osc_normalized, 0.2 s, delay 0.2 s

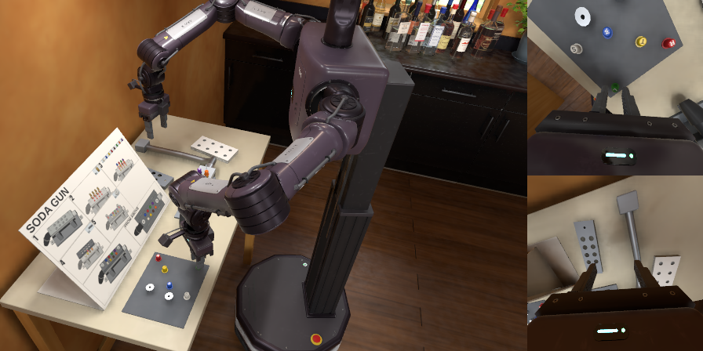R 565 -201 1016, 0 0 -100, -45 -89 0, 68. L 391 263 901, 0 0 -100, 49 -87 0, 25. Base. Camera 314 929 1812, -9 -75 -66, -100 5 9

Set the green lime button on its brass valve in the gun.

[0.000, 0.000, 0.000, 0.000, 0.000, 0.000, -0.24, 0.000, -0.001, -0.018, 0.000, 0.000, 0.000, 0.55, 0.000, 0.000, 0.000]
